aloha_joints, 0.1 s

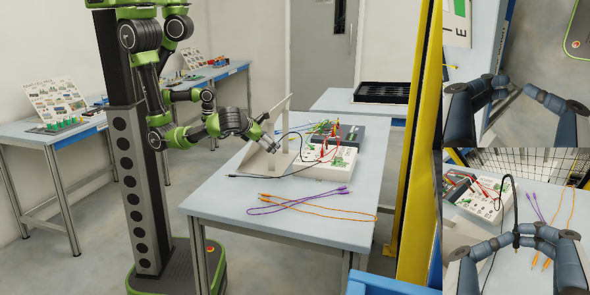R joints 26 2 113 67 -103 54, 555 -257 1040, 70 28 -65, 29 -95 -10, 5, tips 0 -12 127, 12 11 130, -12 11 130. L joints 0 -43 136 0 -101 0, 257 219 901, 54 0 -84, -84 0 -54, 20, tips 0 19 130, 12 -18 131, -12 -18 131. Torso joints 704. Base. Camera 629 -1438 1505, -21 91 -36, 98 20 -7
[-0.005, -0.750, 2.376, 0.002, -1.756, 0.000, 0.16, 0.000, 0.019, 0.130, 0.012, -0.018, 0.131, -0.012, -0.018, 0.131, 0.456, 0.029, 1.965, 1.172, -1.796, 0.946, 0.04, 0.000, -0.012, 0.127, 0.012, 0.011, 0.130, -0.012, 0.011, 0.130, 0.704, 0.000, 0.000, 0.000]

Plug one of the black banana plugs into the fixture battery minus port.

[-0.005, -0.750, 2.376, 0.002, -1.755, 0.000, 0.16, 0.000, 0.020, 0.130, 0.012, -0.018, 0.131, -0.012, -0.018, 0.131, 0.424, 0.162, 1.719, 1.312, -1.839, 0.687, 0.00, 0.000, -0.006, 0.124, 0.012, 0.006, 0.127, -0.012, 0.006, 0.128, 0.704, 0.000, 0.000, 0.000]
